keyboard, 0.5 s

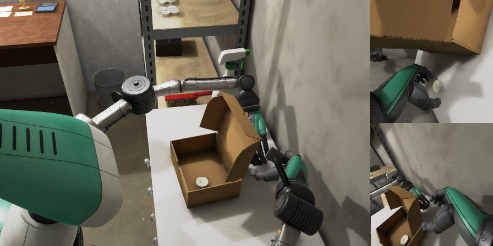R 194 594 528, -41 62 67, 82 -8 57, 58, tips 15 10 124, 21 83 125, 4 84 126, -12 84 122, -28 86 109. L 228 765 727, 43 89 -16, 29 3 96, 56, tips 15 -12 124, 21 -83 125, 4 -82 125, -12 -83 122, -28 -85 109. Camera 795, 0 66 75, 100 0 0

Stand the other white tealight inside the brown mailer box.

L> f9 s4
